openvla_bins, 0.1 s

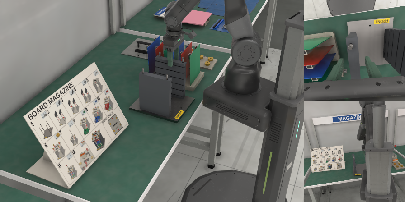R 92 -176 1915, 0 83 56, -45 50 -74, 50. Base. Camera 1906, 0 -83 -55

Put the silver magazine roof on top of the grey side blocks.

127 116 126 128 128 128 94 128 128 128
